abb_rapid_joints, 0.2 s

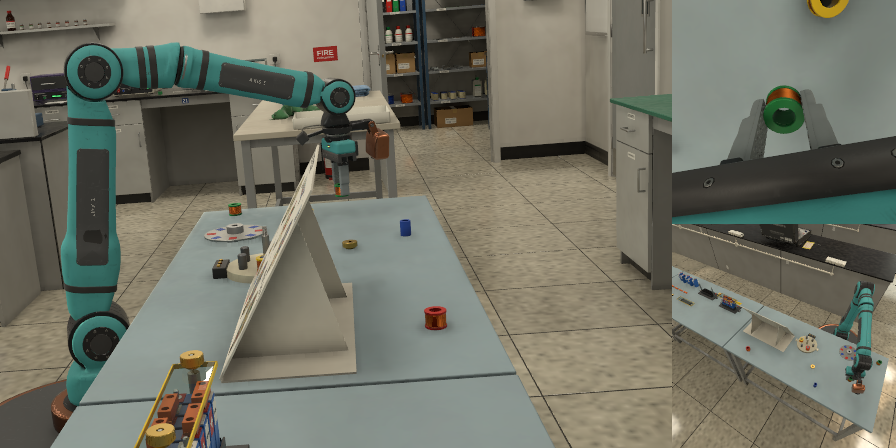R joints -11 2 104 0 74 -3, 657 113 79, 0 1 -100, -23 97 1, 33. Base. Camera 420 -1960 488, 10 97 -23, 99 -12 -8
MoveAbsJ [-10.6,1.7,104.2,0.4,73.6,-2.7], vmax, fine, tool0;
g_MoveTo 32.8;
Set_base [0.0,0.0,0.0];

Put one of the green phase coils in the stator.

MoveAbsJ [-4.4,-1.7,107.1,-0.1,74.6,-15.3], vmax, fine, tool0;
g_MoveTo 0.0;
